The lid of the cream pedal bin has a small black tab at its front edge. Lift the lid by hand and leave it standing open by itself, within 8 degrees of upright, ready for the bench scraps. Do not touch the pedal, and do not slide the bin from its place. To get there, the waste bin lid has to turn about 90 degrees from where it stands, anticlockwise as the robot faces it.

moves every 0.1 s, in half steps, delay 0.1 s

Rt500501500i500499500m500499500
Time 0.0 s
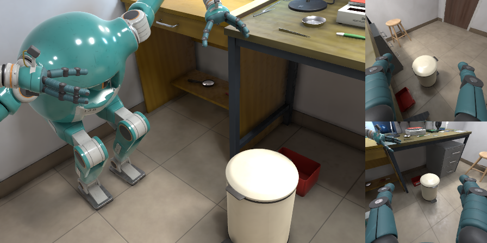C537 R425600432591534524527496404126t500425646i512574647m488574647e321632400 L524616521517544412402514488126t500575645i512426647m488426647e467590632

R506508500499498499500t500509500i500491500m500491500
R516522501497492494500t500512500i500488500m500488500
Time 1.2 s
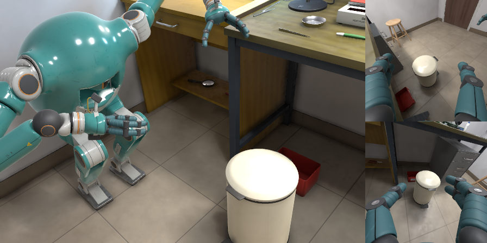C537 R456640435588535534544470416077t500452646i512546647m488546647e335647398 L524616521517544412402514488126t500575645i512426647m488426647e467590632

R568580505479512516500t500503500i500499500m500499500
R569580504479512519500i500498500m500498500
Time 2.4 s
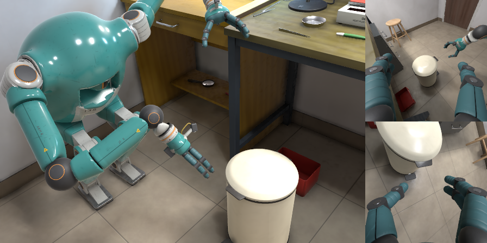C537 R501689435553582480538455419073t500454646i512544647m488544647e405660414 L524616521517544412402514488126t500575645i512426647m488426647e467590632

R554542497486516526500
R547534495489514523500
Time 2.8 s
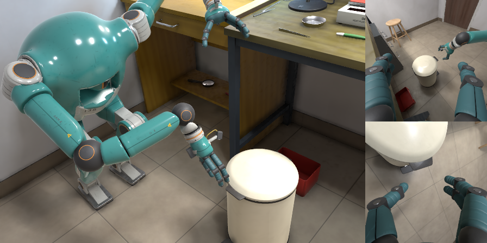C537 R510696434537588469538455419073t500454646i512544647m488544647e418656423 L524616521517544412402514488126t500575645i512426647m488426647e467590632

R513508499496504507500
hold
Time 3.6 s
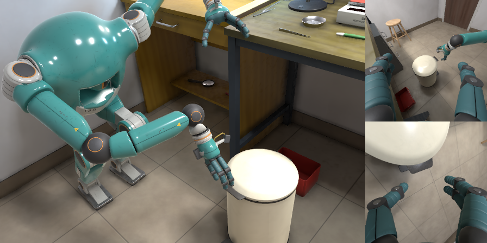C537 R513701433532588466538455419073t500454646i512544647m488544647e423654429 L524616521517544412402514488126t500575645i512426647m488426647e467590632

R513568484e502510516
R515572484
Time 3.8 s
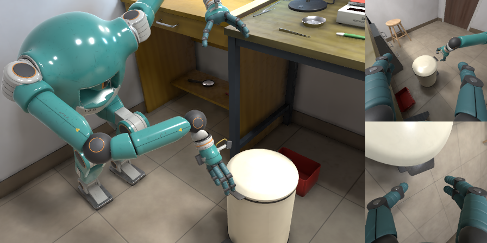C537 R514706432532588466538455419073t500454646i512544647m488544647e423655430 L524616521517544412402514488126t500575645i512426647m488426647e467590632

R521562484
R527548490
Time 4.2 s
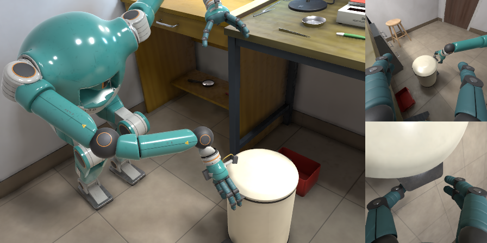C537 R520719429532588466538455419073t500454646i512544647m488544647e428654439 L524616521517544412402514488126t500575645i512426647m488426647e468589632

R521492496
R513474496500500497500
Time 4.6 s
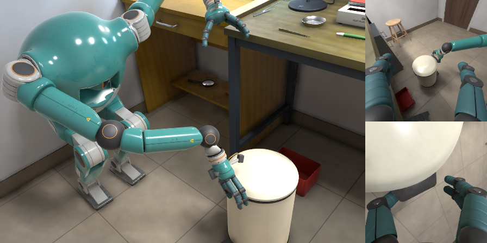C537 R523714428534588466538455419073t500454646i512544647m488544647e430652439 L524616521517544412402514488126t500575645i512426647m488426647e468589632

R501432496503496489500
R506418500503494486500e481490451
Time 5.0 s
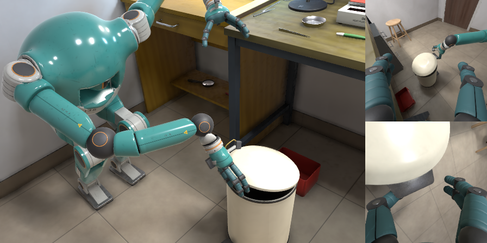C537 R524699429543585469537452420074t500453646i512544647m488544647e426651432 L524616521517544412402514488126t500575645i512426647m488426647e468590632

R527394518504488476500e496476473
R534400522506488475500e500478483
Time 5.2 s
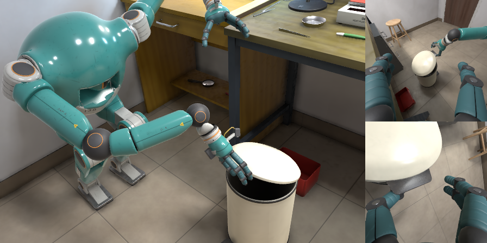C537 R527687430551581472536450421073t500455645i512544647m488544647e425649427 L524616521517544412402514488126t500575645i512426647m488426647e467590632

R541404529507488473500e507478493
R548410537507486473500
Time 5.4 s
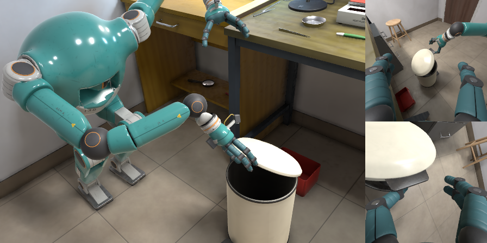C537 R531676433561576477534448422072t500455645i512544647m488544647e425646425 L524616521517544412402514488126t500575645i512426647m488426647e467590632

R554418539505486472500t500501501
R560424545507486470500
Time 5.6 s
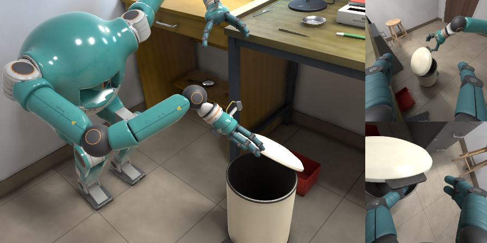C537 R537666437569570482533447422072t500455645i512544647m488544647e426644425 L524616521517544412402514488126t500575645i512426647m488426647e468590632

R565432551507486470500
R570440555505486469500e527480535
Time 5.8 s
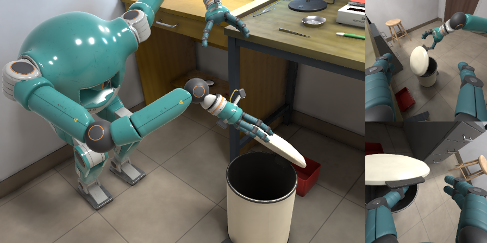C537 R544658443578562488531445423072t500455646i512544647m488544647e429642428 L524616521517544412402514488126t500575645i512426647m488426647e467590632

R572450560505486469500e530480544
R571462559506488475500e533478552
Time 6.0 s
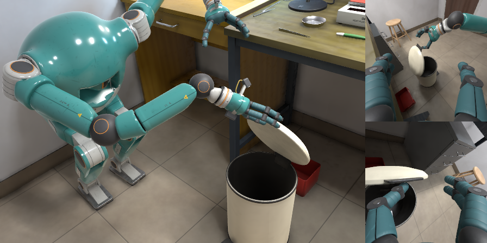C537 R552651449585553493529443423072t500455646i512544647m488544647e432640432 L524615521517544412402514488126t500575645i512426647m488426647e467589632

R571472559506490477500e536474563
R561480549504492482500e531470562
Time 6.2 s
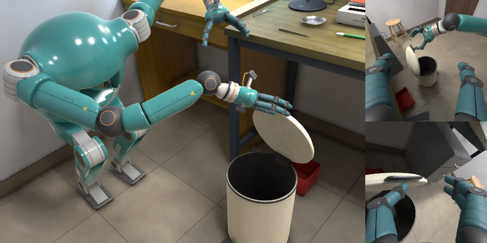C537 R560647456589545498527442423071t500456646i512544647m488544647e436637438 L524616521517544412402514488126t500575645i512426647m488426647e468590632

R548488539501496487500t500499500
R537494528500498492500
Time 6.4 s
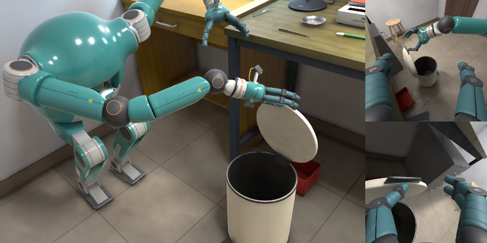C537 R567645461592539501526441423071t500456646i512544647m488544647e439634445 L524616521517544412402514488126t500575645i512426647m488426647e467590632

R524498521501498496500
R513500510
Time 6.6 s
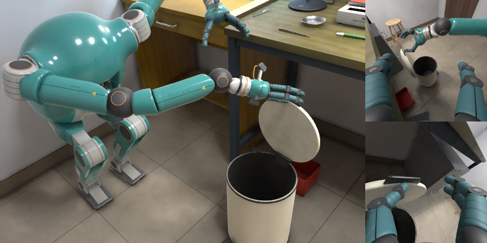C537 R571645465593537502525441423072t500455646i512544647m488544647e442629453 L524616521517544412402514488126t500575645i512426647m488426647e467590632

R504500504500500497500
hold
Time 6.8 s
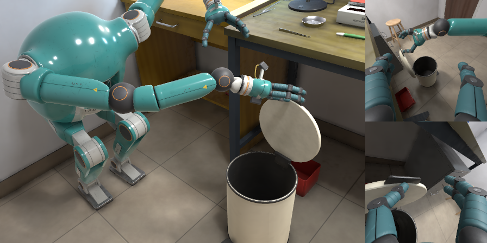C537 R571645465593536502525441423072t500455646i512544647m488544647e443628454 L524616521517544412402514488126t500575645i512426647m488426647e467590632

R501500499500500500500
R501500499
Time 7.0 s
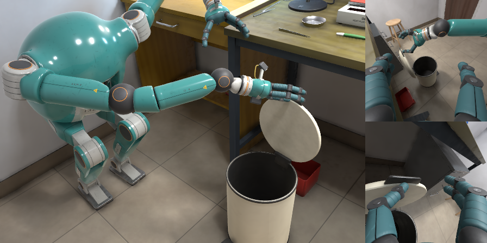C537 R571645465593536502525441423072t500455646i512544647m488544647e443629454 L524616521517544412402514488126t500575645i512426647m488426647e467590632

hold
Rt500499500i500501500m500501500
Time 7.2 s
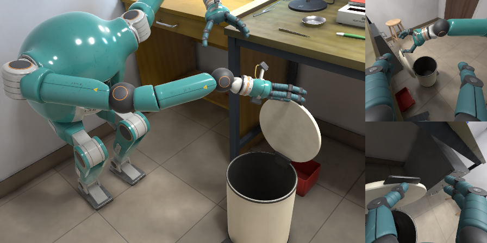C537 R572645465593536502525441423072t500455646i512544647m488544647e443628455 L524616521517544412402514488126t500575645i512426647m488426647e467590632

R491500494t500490500i500509500m500509500
R479498487500500503500t500481500i500518500m500518500
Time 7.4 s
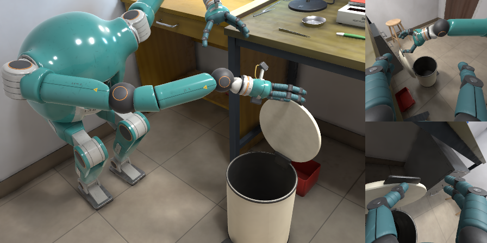C537 R571645465593536502525441423073t500455646i512544647m488544647e443628454 L524616521517544412402514488126t500575645i512426647m488426647e468590632

R460496478500500506500t500475499i500522500m500522500
R439490473500500508500t500481500i500521500m500521500
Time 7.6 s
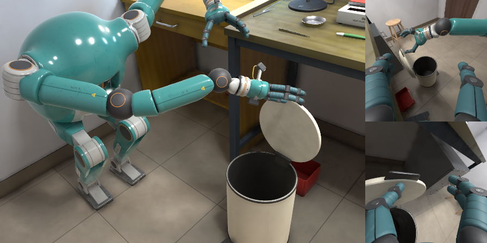C537 R568644463593537502525441423096t500442646i512556647m488556647e441631450 L524616521517544412402514488126t500575645i512426647m488426647e468590632

R419488471500500514500i500514500m500514500e460534415
R409486475499500518500e459520420
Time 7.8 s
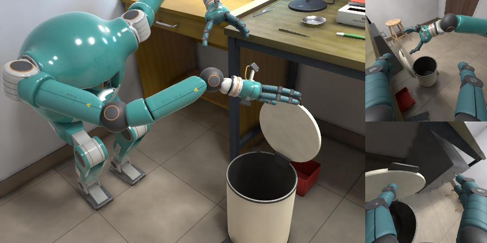C537 R560643460591541502527442423123t500429646i512570647m488570647e438636442 L524616521517544412402514488126t500575645i512426647m488426647e467590632

R405486479500498523500t500497500i500502500m500502500e461508431
R404484484500498525500e467498442
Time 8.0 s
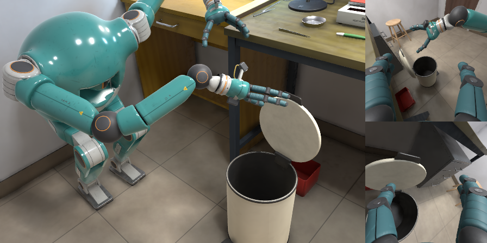C537 R547641457587549502533445423126t500427646i512574647m488574647e431639430 L524616521517544412402514488126t500575645i512426647m488426647e467590632

R414484488500500525500e476490453
R428488491500500523500
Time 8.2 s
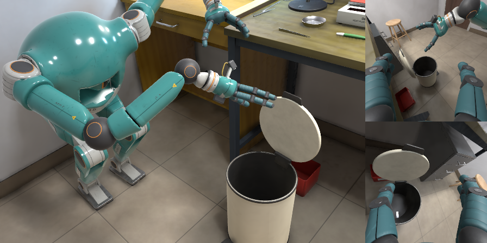C537 R537640455582557502538448423126t500425646i512574647m488574647e428638424 L524616521517544412402514488126t500575645i512426647m488426647e468590632

R446490495500500520500
R463490497499500516500
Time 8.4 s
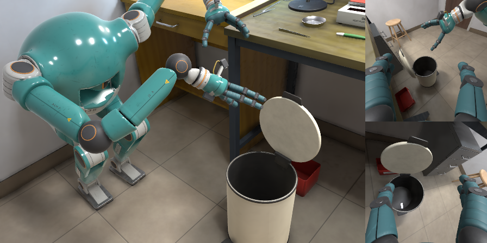C537 R531639455578562502541451423126t500425646i512574647m488574647e427637421 L524616521517544412402514488126t500575645i512426647m488426647e467590632

R479494499
R492500500501500504500
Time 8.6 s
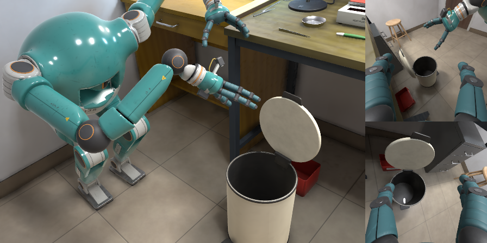C537 R529638454576565501543451424126t500425646i512574647m488574647e427636421 L524616521517544412402514488126t500575645i512426647m488426647e467590632

hold
hold
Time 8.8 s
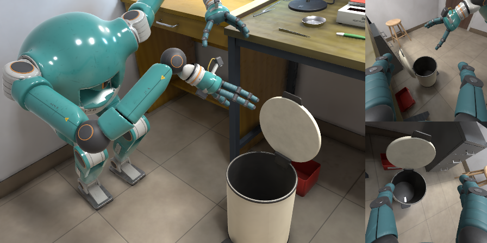C537 R528639454575566502543452423126t500425646i512574647m488574647e426636421 L524616521517544412402514488126t500575645i512426647m488426647e467590632

hold
hold
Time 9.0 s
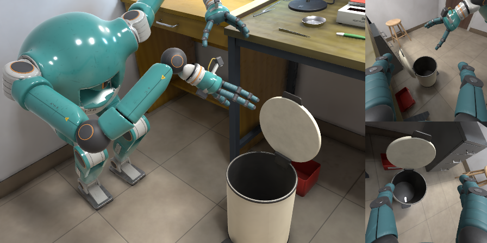C537 R528639455575566502543453423126t500425646i512574647m488574647e426636421 L524616521517544412402514488126t500575645i512426647m488426647e467590632

hold
hold
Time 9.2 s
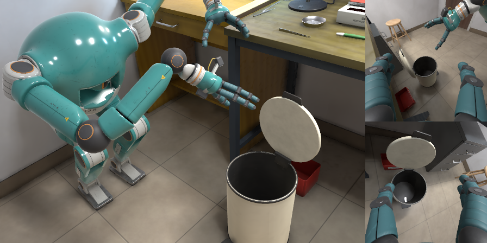C537 R528639455575566502543453423126t500425646i512574647m488574647e427636421 L524616521517544412402514488126t500575645i512426647m488426647e467590632

hold
hold
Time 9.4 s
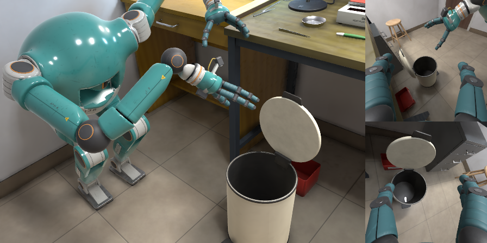C537 R528639455575566502543453423126t500425646i512574647m488574647e427636421 L524616521517544412402514488126t500575645i512426647m488426647e467590632

hold
hold
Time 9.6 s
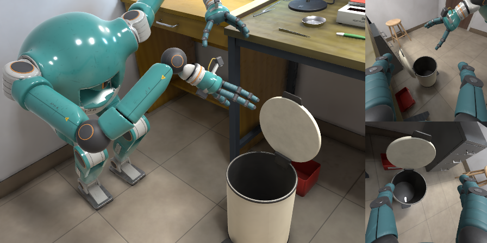C537 R528639455575566502543453423126t500425646i512574647m488574647e427636421 L524616521517544412402514488126t500575645i512426647m488426647e467590632

done
